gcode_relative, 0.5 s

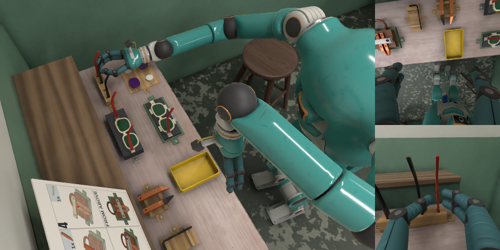R 735 -425 69, 100 4 -4, 4 -100 1, 16, tips 0 -17 145, 12 16 146, -12 16 147. L 494 117 243, 0 0 -100, 0 -100 0, 126, tips 0 75 145, 12 -74 147, -12 -74 147. Base. Camera 677 396 934, -16 -49 -86, -95 31 0

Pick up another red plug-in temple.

T1 G91 G1 X9.9 Y0.8 Z-0.3 A0.0 B0.0 C0.0 S16.4
